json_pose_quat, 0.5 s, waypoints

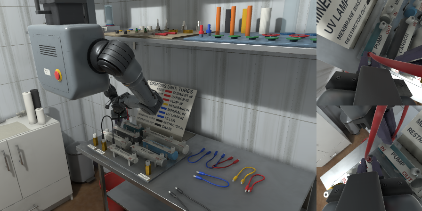R 402 259 951, 30 53 -79, 87 -49 0, 19. L 495 284 946, 16 -56 -81, -96 -27 0, 12. Base. Camera -513 -955 1615, 69 64 -35, 67 -74 -3
{"right": {"position": [0.402, 0.259, 0.951], "rotation": [0.163, -0.818, -0.476, -0.279], "gripper": 0.019}, "left": {"position": [0.495, 0.284, 0.946], "rotation": [0.185, 0.759, -0.575, 0.244], "gripper": 0.012}, "base": [0.000, 0.000, 0.000]}

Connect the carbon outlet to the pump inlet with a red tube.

{"right": {"position": [0.403, 0.261, 0.952], "rotation": [0.152, -0.824, -0.480, -0.261], "gripper": 0.000}, "left": {"gripper": 0.000}}
